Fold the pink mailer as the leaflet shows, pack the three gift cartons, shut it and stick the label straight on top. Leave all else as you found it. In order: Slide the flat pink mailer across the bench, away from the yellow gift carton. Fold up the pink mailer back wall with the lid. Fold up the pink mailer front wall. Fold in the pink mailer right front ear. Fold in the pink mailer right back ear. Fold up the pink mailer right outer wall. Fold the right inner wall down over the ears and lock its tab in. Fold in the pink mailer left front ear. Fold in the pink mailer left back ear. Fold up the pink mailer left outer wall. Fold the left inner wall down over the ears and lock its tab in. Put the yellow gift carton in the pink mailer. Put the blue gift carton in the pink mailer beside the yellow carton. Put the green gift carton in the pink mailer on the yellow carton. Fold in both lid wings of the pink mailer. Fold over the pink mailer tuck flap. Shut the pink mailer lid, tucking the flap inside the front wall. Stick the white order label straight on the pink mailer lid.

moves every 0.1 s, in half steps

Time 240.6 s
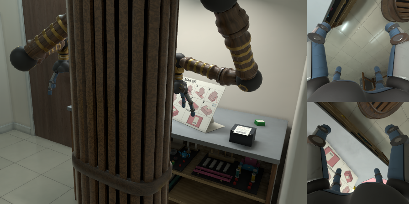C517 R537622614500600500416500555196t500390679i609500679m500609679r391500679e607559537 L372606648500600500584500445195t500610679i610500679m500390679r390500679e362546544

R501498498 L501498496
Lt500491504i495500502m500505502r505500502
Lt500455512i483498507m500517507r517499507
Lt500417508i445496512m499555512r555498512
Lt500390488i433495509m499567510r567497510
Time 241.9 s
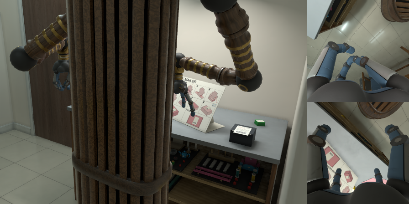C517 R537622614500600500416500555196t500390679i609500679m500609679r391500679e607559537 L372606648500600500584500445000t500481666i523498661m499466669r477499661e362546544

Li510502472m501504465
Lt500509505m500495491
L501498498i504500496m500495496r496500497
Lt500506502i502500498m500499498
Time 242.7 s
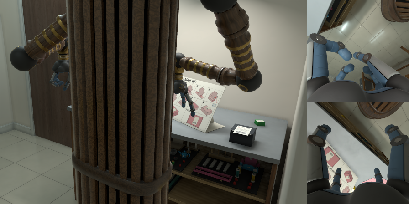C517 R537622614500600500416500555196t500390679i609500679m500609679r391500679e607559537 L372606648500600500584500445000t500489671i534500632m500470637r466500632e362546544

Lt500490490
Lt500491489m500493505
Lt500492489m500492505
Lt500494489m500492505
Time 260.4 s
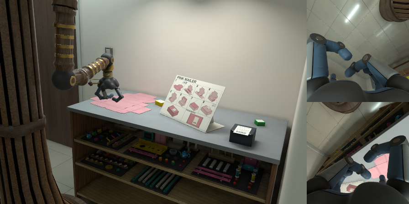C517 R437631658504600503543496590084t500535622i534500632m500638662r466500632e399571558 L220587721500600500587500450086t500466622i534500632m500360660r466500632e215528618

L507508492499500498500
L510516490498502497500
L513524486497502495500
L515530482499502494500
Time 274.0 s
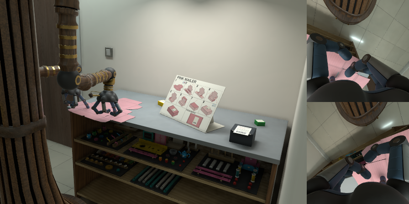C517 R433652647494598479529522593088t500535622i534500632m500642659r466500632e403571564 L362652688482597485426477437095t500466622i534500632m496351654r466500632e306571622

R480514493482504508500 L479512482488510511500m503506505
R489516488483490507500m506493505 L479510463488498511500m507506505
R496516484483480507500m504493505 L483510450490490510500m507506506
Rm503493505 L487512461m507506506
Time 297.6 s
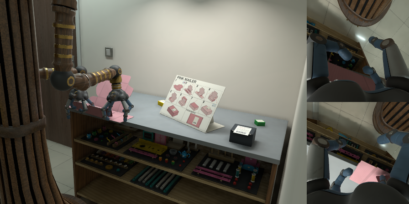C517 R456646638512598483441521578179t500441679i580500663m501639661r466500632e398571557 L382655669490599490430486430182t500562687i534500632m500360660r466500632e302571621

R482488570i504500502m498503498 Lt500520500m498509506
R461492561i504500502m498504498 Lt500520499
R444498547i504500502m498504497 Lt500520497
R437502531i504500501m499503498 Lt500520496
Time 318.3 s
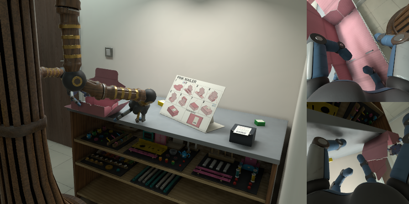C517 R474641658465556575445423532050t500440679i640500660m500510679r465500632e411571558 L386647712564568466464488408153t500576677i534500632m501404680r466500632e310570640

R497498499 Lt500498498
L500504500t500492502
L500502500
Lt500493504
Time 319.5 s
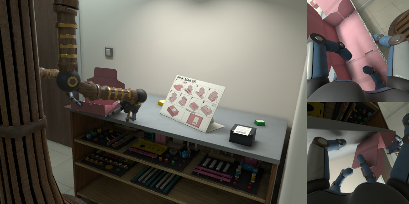C517 R459639664463553577450419531050t500440679i640500660m500510679r465500632e406570550 L385647712569563464464487408151t500573680i534500632m500402680r466500632e310570642

R451480527 Lt500504495m500512502
R451480527 Lt500500496m500510502
R451476527501500497500 Lt500496499
R450476526500500496500 L499508494496502489500t500492503m499508502
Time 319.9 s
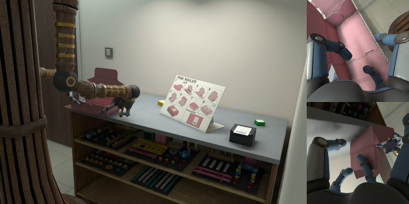C517 R449635671464553577449420531050t500440679i640500660m500510679r465500632e404570546 L385647713569562463464486408153t500576675i534500632m502404680r466501632e311570643

R448476527498500497500
R449478528m501501500 Lt500497503
R451484527m501501501 Lt500496503
R453488526502500499500m501502501 Lt500494502
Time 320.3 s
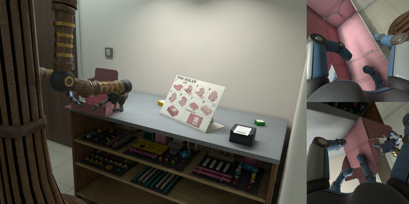C517 R438631677464554576448421532049t500440679i640500660m500508678r465500632e402569543 L385647713569562462463486408152t500574679i534500632m501403680r467501632e311570644

R455492525501500497500m502504502 Lt500492502
R457500522497500495500m502508504 Lt500491499
R462506519490500483500m504512506 Lt500490497
R468510516483500470500m505512506
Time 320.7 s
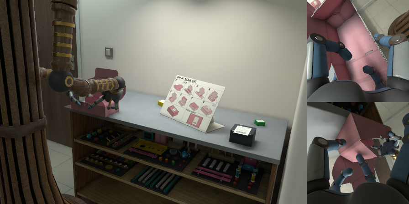C517 R430631682469559574443426535048t500440679i640500660m499507677r465500632e401569541 L385647713569562463463486408151t500573680i534500632m501402680r467501632e311570644

R471512514478500464500m506512506
R476514514477500463500
R477514513477500463500m503505503
R481512511480500468500m500499500 L500508496
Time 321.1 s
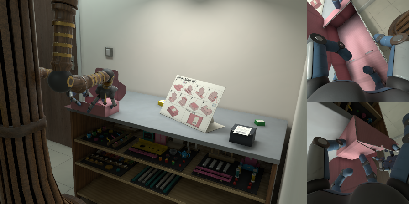C517 R425634684487577563426450545057t500440679i640500660m503516682r465500632e401569542 L385647712569562463463486408151t500573679i534500632m501402680r466501632e311570643

R490506506489500481500m496492497
Rm494489495
Rt500503499m492488494
Rt500504499m494490494
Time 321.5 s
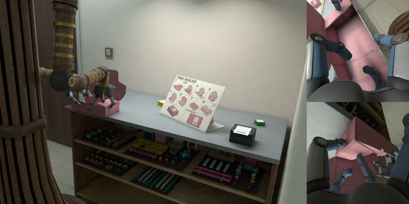C517 R424635685493580559422459547049t500439679i640500660m497508678r465500632e401569544 L385647712569562463463486408151t500573679i534500632m501402680r466501632e311570643

Rt500505498m499494496
Rt500505499m505501499
Rm509507503
R497506504494498490500
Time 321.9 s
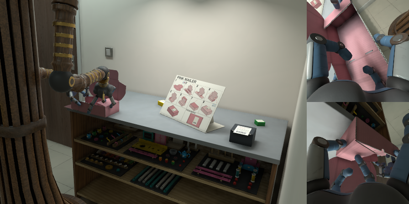C517 R425635685493580559422459547043t500442678i640500660m496504675r465500632e401569544 L385647712569562463463486408151t500573679i534500632m501402680r466501632e311570643

R494516510485498474500
R493522516480496465500t500496501m503505503
R494526517479496463500t500494502
R497528515479498463500t500492502m500505503
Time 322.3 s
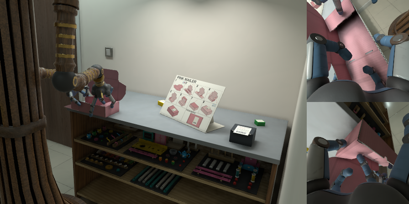C517 R425639688511587548414484549048t500440679i640500660m501507677r465500632e403570551 L385647712569562463463486408151t500573679i534500632m501402680r466501632e311570643

R500530509480498463500t500497501m500504503
R504530503481500467500t500502499m499503503
R507530496482500469500t500504499
R511526491483500470500
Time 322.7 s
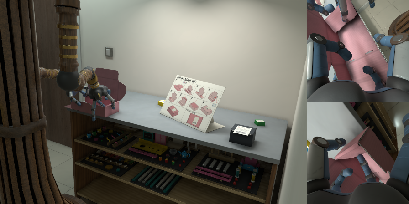C517 R426646688533587536413513548053t500439679i640500660m499511680r465500632e405571560 L385647712569562463463486408152t500573679i534500632m501402680r466501632e311570643

R516520488485500474500m501499500
R521514488489500481500m503497498
R523508487492502486500m504496497
R523504487494502490500m505497497
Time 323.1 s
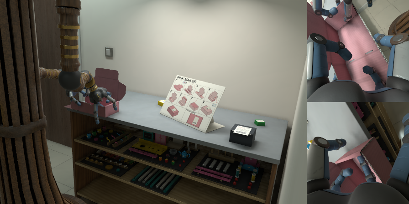C517 R431649685547584528417531546053t500440679i640500660m500512680r465500632e405571564 L385647712569562463463486408152t500573679i534500632m501402680r466501632e311570643

R523500487496500493500m505496497
R516500488m504494496
Rm502492496
Rm500490495
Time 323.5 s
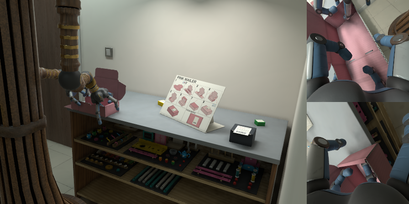C517 R434649684549583527418534546053t500440679i640500660m502512679r465500632e405571563 L385647712569562463463486408152t500573679i534500632m501402680r466501632e311570643

Rm499491496
Rt500503500m498493496
Rt500507503m499498499
Rt500508503m500497499
Rt500508503m501496499
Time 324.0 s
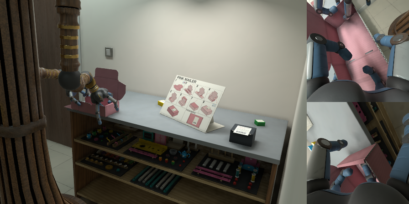C517 R434649684549583527418534546048t500445681i640500660m500512680r465500632e405571563 L385647712569562463463486408152t500573679i534500632m501402680r467501632e311570643

Rt500508502m501493497
Rt500508502m501491496
Rt500508502m501490495
Rt500508501m501488494
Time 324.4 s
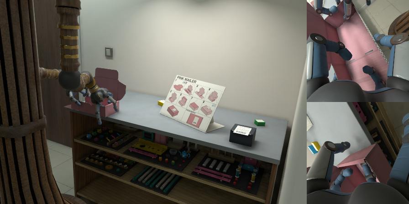C517 R434649684549583527418534546037t500455684i640500660m500512680r465500632e405571563 L385647712569562463463486408152t500573679i534500632m501402680r466501632e311570643

Rt500508501m501489494
Rt500508501
Rt500509500
Rt500512498
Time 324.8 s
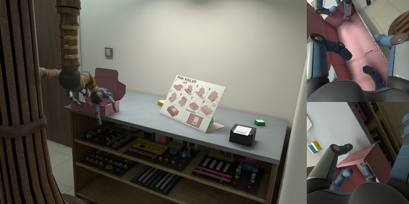C517 R434649684549583527418534546026t500465685i640500660m500511680r465500632e405571563 L385647712569562463463486408152t500573679i534500632m501402680r467501632e311570643

Rt500514497
Rt500514496m502491495 Lt500504500m500502501r501500500
Rt500514496 Lt500509501m500487496r501500500
Rt500514495m502492495 Lt500507501r499500500
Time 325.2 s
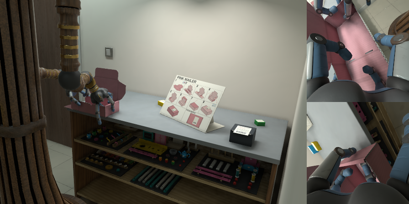C517 R434649684549583527418534546009t500482681i640500660m501510679r465500632e405571563 L385647713569562463463486408157t500577679i534500632m501400680r468501632e311570643

Rt500513495m500492495 Lt500506501m500487496r499499500
Rt500515493m499492495 Lt500505501m500487495
Rt500516492m498490495 Lm500487495
Rt500517491m497489494 Lt500504501m500488494
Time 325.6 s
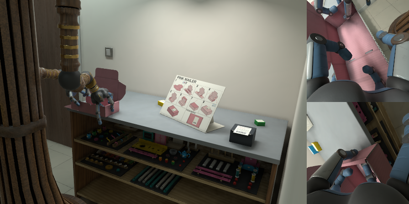C517 R434649683549583526418534546005t500488680i640500660m501513680r465500632e405571563 L385647713569562463463486408182t500585680i534500632m501383674r468501631e311570644

Rt500519489m497489494 Lt500505501m500488494
Rt500521487m496488494 Lt500505501m500488493
Rt500522485 Lt500506500m500488493
Lt500506500m500490494
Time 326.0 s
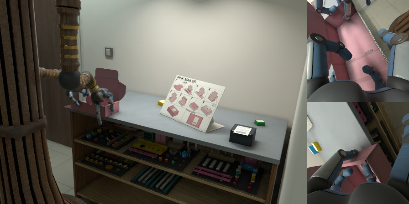C517 R435649683549583526418534546005t500489680i640500660m500513680r465500632e405571563 L385647713569562463463486408195t500591681i534500632m501368667r468501631e311570644

Lt500506500m500493495
Lt500506500
Rt500506497m500499499 Lt500506500
Rt500511493m500488494 Lt500506499
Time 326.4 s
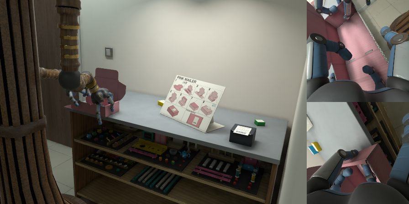C517 R435649683549583526418534546005t500489680i640500660m500514680r465500632e405571563 L385647713569562463463486408195t500599681i534500632m501362662r468501631e311570644

Rt500514491 Lt500506499
Rt500519487 Lt500507499
Rt500522485
Lt500506499
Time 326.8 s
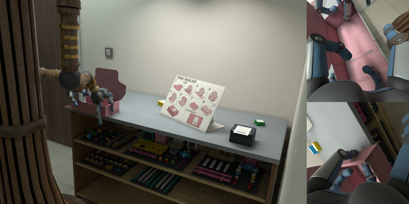C517 R435649683549583526418534546005t500489679i640500660m500513680r465500632e405571563 L385647713569562463463486408195t500607680i534500632m501361662r468501631e311570644

Rm500488494 Lt500507498
Lt500507498
Lt500507498
hold
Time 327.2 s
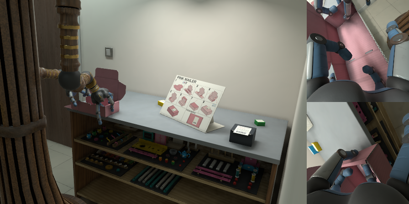C517 R435649683549583527418534546005t500489679i640500660m500513680r465500632e405571563 L385647713569562463463486408195t500615678i534500632m501361662r468501631e311570644

Lt500502499
hold
hold
R499498498506500510500
R501498497512500521500
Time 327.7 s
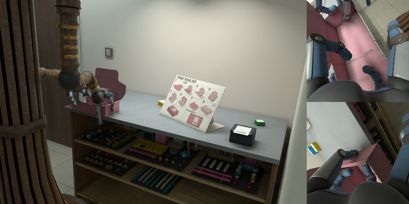C517 R435649683544585529416528547005t500489679i640500660m501513680r465500632e405571561 L385647713569562463463486408195t500617677i534500632m501361662r468501631e311570644

R501498497514500524500
R502498499514500524500
R501500497509498525500
R500500500504498523500
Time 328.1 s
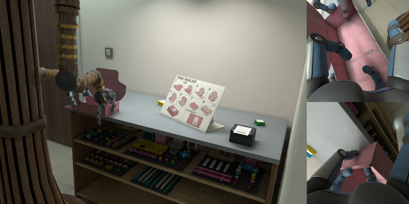C517 R435650683528589536413508548004t500491678i640500660m501514681r466500632e404571556 L385647713569562463463486408195t500617677i534500632m501361662r468501632e311570644

R499502503493496520500
R497504504482492517500
R497510504478490514500t500506498
R497518504479492512500t500508496
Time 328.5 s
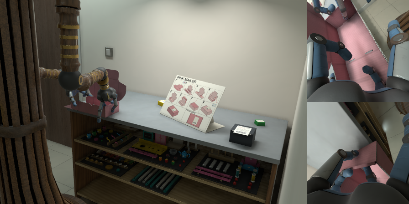C517 R436650683516595528410503543005t500490679i640500660m501514681r467500628e406571561 L385647712569562463463486408195t500617677i534500632m501361662r468501632e311570644

R497530504481494511500t500511495m500487493
R497542502483494510500t500514493
R497542502t500515492
Rt500517490
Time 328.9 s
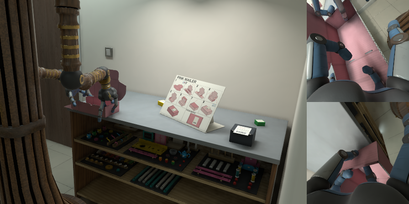C517 R436650684514596525409502541004t500491679i640500660m501514681r468499624e407571565 L385647712569562463462487408195t500617677i534500632m501361662r467500632e311570644

R496540500
hold
Rt500493500m500505501r498500500
hold
Rt500493500m500505501
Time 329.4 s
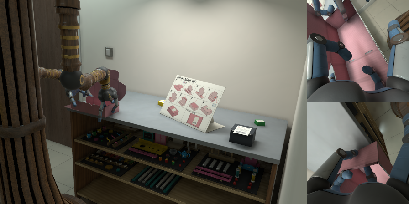C517 R435651684514596525409502541010t500487679i640500660m501517681r466498619e407572565 L385647712569562463463487408195t500617677i534500632m501361662r468500632e311570644

Rt500492500m500505500
Rt500492500m500505500
Rt500492500m500505500
Rt500491500m500507501
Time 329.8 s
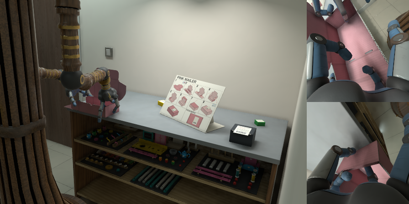C517 R435651685513596526409502541025t500478679i640500660m501522682r466498616e407572566 L385647712569562463463486408195t500617677i534500632m501361662r468501631e311570644

Rm500505501
hold
hold
R497532495482500496500
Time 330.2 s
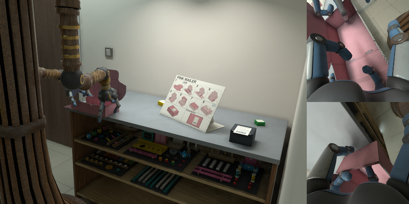C517 R435651685513596525409502541036t500471678i640500660m501527682r466498616e407571566 L385647712569562463463486408195t500617677i534500632m501361662r468501631e311570644

R497532495477500488500
R495532496473500485500
R495532496473500485500
R495532496475498484500
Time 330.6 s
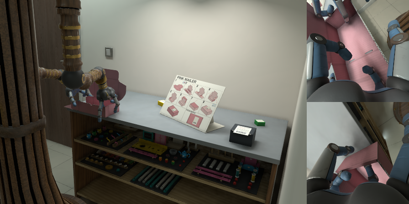C517 R436651684526595517411517542036t500471678i640500660m501527682r466495616e408571570 L385647712569562463463486408195t500617677i534500632m501361662r468501632e311570644

R495530496476498486500
R504524495482500492500m503503502
R506514494489500497500m508509504
R509498491m509512505
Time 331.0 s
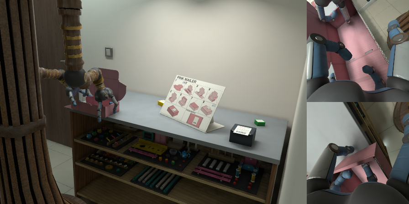C517 R435653685533594509412527539026t500471678i640500660m498517677r465500624e408571575 L385647713569562463463486408195t500617677i534500632m501361662r469501631e311570644

R508484489496500500500m509512505 Lr498499501
R504478491500502504500m509512505
R503474496503504510500m504511504
R502478499508506518500m497503501
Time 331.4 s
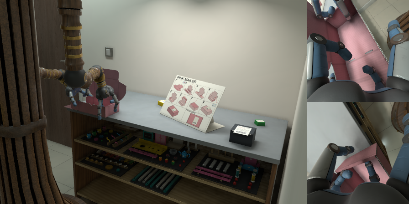C517 R436649683529595509411523540040t500471678i640500660m508530683r465500624e408571573 L385647713569562463463486408195t500617677i534500632m501361662r468501632e311570643

R500486500513510523500m493502499
R499490498515510526500m493504499
R497490499512510525500t500499500
R500492500507506517500m498503499
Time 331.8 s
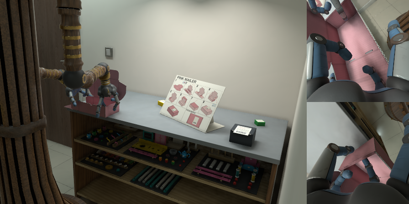C517 R435646684512598517412503548044t500471678i640500660m501535682r465500624e408571569 L385647713569562463463486408195t500617677i534500632m501361662r468501632e311570644

hold
Rm499499498
Rm500498498
Rm500498498
hold
Rm500499499
R501502497
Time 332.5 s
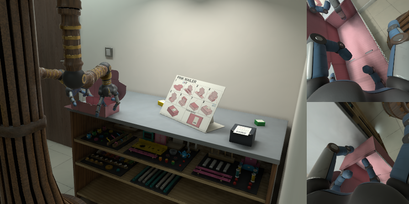C517 R435646684510598518413500549043t500470678i640500660m500533679r465500624e408571569 L385647713569562463463486408195t500617677i534500632m501361662r468501632e311570644

hold
hold
hold
Rt500492499m500505499
Rt500481505m500512504
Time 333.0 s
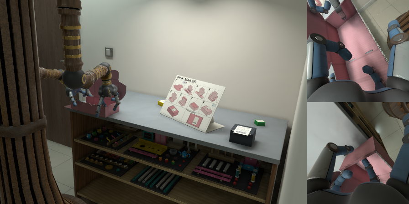C517 R435646684510598518413500549048t500466678i640500660m500534678r465500624e408571569 L385647713569562463463486408195t500617677i534500632m501361662r468501632e311570644

Rt500481505m500512504
Rt500481504m500512503
Rt500480502m500513503
Rt500480502m500513502
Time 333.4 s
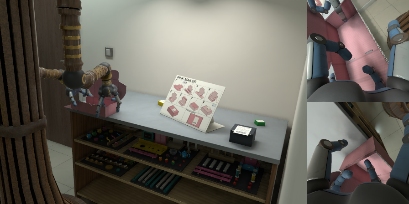C517 R435646684510598518413500549090t500440684i640500660m500550683r465500624e408571569 L385647713569562463463486408195t500617677i534500632m501361662r468501632e311570644

Rt500480501m500513502
Rt500480499m500513501
Rt500480498m500513501
Rt500480497m500513501
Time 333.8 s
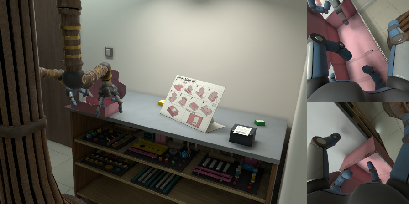C517 R435646684510598518413500549130t500415683i640500660m500565685r465500624e408571569 L385647713569562463463486408195t500617677i534500632m501361662r468501632e311570644

Rt500480496m500513500
Rt500482496m500513500
R503500496501502497500t500486497m500513499
R520500487503504485500t500490498m500513499
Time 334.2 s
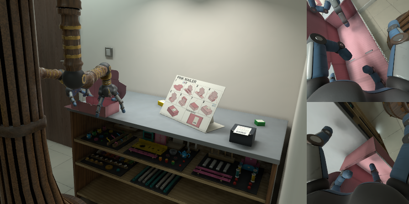C517 R436646683512598518413502550167t500394679i640500660m500580685r465500624e408571569 L385647713569562463463486408195t500617677i534500632m501361662r468501632e311570644

R537502477503506473500t500492498m500513498
R540506473504506470500t500492498m500513498
R535512476506506474500t500493497m500513497
R522520486504504482500t500493497m500513497
